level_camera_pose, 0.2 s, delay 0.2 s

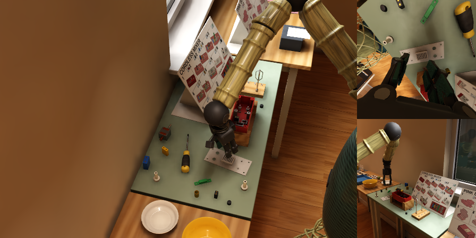R 138 1254 985, 21 97 13, -53 0 85, 45. Base. Camera 1393, -3 74 67, 100 4 0
R535813496521597513447500585045 B500500500

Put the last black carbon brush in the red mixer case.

R527820474521593529417501556045
